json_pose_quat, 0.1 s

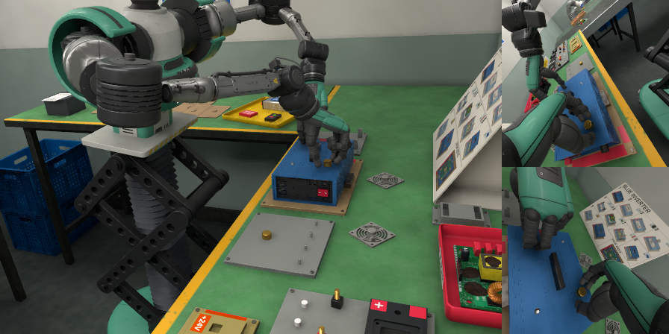R 485 -43 92, 0 -2 -100, 73 68 -1, 27, tips 15 25 124, 24 68 125, 6 67 125, -10 40 63, -22 39 57. L 403 99 91, 1 2 -100, -15 99 2, 27, tips 15 -26 124, 24 -68 126, 6 -68 126, -10 -41 61, -22 -40 57. Base. Camera 681 -938 492, -36 84 -41, 93 36 -8
{"right": {"position": [0.485, -0.043, 0.092], "rotation": [0.005, 0.400, 0.917, -0.009], "gripper": 0.027, "thumb": [0.015, 0.025, 0.124], "index": [0.024, 0.068, 0.125], "middle": [0.006, 0.067, 0.125], "ring": [-0.010, 0.040, 0.063], "little": [-0.022, 0.039, 0.057]}, "left": {"position": [0.403, 0.099, 0.091], "rotation": [0.006, -0.076, 0.997, 0.009], "gripper": 0.027, "thumb": [0.015, -0.026, 0.124], "index": [0.024, -0.068, 0.126], "middle": [0.006, -0.068, 0.126], "ring": [-0.010, -0.041, 0.061], "little": [-0.022, -0.040, 0.057]}, "base": [0.000, 0.000, 0.000]}

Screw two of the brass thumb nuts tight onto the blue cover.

{"right": {"position": [0.487, -0.042, 0.093], "rotation": [0.004, 0.240, 0.971, -0.003], "index": [0.024, 0.067, 0.125], "ring": [-0.010, 0.040, 0.066], "little": [-0.021, 0.039, 0.060]}, "left": {"position": [0.402, 0.098, 0.091], "rotation": [0.007, -0.241, 0.970, 0.008], "gripper": 0.026, "ring": [-0.010, -0.041, 0.063], "little": [-0.021, -0.039, 0.058]}}
